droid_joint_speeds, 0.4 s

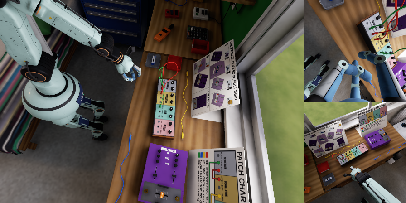R joints 4 -2 131 6 15 63, 435 -22 1048, 48 -1 -88, 27 -95 16, 26, tips 0 28 102, 14 9 147, -15 9 147. Torso joints 280. Base. Camera 434 -517 1759, 10 42 -90, 99 -10 6

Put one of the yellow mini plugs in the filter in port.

[0.00, 0.01, -0.01, -0.04, 0.00, 0.06, 0.82, 0.000, 0.000, 0.000, 0.000, 0.000, 0.000, 0.000, 0.000, 0.000, 0.000, 0.033, -0.057, -0.190]
